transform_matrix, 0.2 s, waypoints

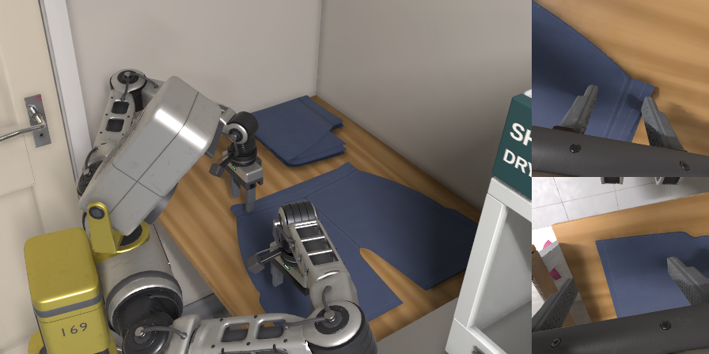R 343 -99 950, 4 3 -100, -24 97 2, 110. L 378 299 892, 0 0 -100, -20 98 0, 55. Base. Camera -50 -894 1900, 30 74 -60, 93 -37 1
right matrix: -0.971 -0.237 0.039 0.343 -0.236 0.971 0.031 -0.099 -0.045 0.020 -0.999 0.950; gripper: 0.110
left matrix: -0.980 -0.201 0.002 0.378 -0.201 0.980 0.000 0.299 -0.002 0.000 -1.000 0.892; gripper: 0.055
base: 0.000 0.000 0.000

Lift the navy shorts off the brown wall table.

right matrix: -0.977 -0.214 0.015 0.341 -0.214 0.977 0.008 -0.099 -0.016 0.004 -1.000 0.937
left matrix: -0.980 -0.201 0.002 0.378 -0.201 0.980 0.000 0.299 -0.002 -0.001 -1.000 0.892
